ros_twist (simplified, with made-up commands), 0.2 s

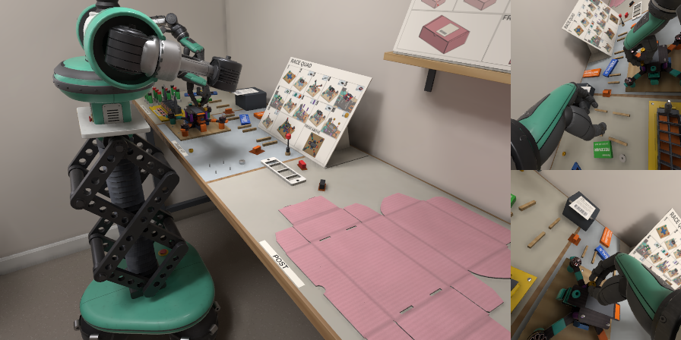R 322 151 93, 0 0 -100, 100 -6 0, 7, tips 15 36 124, 23 58 124, 6 57 124, -10 43 56, -22 42 51. L 382 355 184, 0 0 -100, -63 77 0, 21, tips 15 -22 125, 15 -72 125, 6 -43 74, -10 -40 66, -22 -39 60. Base. Camera -97 -1147 494, 41 78 -47, 89 -46 -1

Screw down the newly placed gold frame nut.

right_twist: {linear: {x: -0.001, y: 0.001, z: -0.002}, angular: {x: 0.00, y: 0.01, z: -0.03}}
right_gripper: {position: 0.000}
right_thumb: {thumb_x: 0.000, thumb_y: 0.000, thumb_z: 0.000}
right_index: {index_x: 0.000, index_y: 0.000, index_z: 0.000}
right_middle: {middle_x: 0.000, middle_y: 0.000, middle_z: 0.000}
right_ring: {ring_x: 0.000, ring_y: 0.000, ring_z: 0.000}
right_little: {little_x: 0.000, little_y: 0.000, little_z: 0.000}
left_twist: {linear: {x: 0.000, y: 0.000, z: 0.000}, angular: {x: 0.00, y: 0.00, z: 0.00}}
left_gripper: {position: 0.021}
left_thumb: {thumb_x: 0.000, thumb_y: 0.000, thumb_z: 0.000}
left_index: {index_x: 0.000, index_y: 0.000, index_z: 0.000}
left_middle: {middle_x: 0.000, middle_y: 0.000, middle_z: 0.000}
left_ring: {ring_x: 0.000, ring_y: 0.000, ring_z: 0.000}
left_little: {little_x: 0.000, little_y: 0.000, little_z: 0.000}
cmd_vel: {linear: {x: 0.000, y: 0.000}, angular: {z: 0.00}}
